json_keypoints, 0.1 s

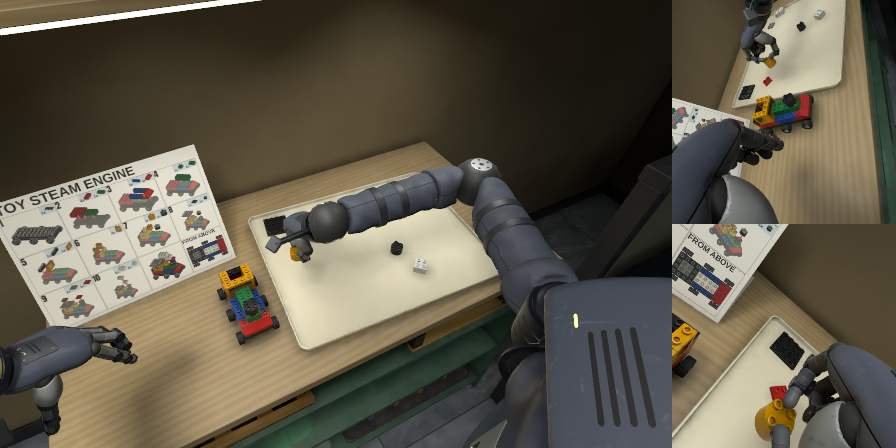R 564 -317 118, 5 -4 -100, 84 -53 7, 8, tips 18 31 107, 18 62 108, 6 45 65, -10 43 57, -22 41 52. L 614 131 254, 0 0 -100, 8 100 0, 96, tips 15 12 123, 21 -106 124, 4 -106 125, -13 -107 122, -28 -104 102. Base. Camera 216 192 818, 32 -63 -71, -89 -46 2
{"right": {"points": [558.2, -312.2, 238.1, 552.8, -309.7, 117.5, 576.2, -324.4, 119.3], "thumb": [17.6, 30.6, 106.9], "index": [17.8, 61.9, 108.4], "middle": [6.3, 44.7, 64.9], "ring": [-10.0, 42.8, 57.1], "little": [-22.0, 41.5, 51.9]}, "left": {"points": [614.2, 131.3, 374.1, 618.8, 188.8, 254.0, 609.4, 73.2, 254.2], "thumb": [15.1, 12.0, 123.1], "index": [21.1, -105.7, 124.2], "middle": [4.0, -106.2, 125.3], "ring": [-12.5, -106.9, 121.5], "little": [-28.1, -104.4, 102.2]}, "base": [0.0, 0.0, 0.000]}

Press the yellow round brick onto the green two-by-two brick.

{"right": {"points": [589.6, -256.6, 240.9, 587.9, -256.2, 120.5, 604.7, -266.9, 121.9], "thumb": [17.6, 34.7, 104.8], "index": [18.7, 56.7, 105.7], "middle": [6.3, 44.7, 65.0], "ring": [-10.0, 42.9, 57.0], "little": [-21.0, 40.6, 51.7]}, "left": {"points": [614.3, 131.3, 374.1, 618.8, 188.8, 253.9, 609.4, 73.1, 254.3]}}
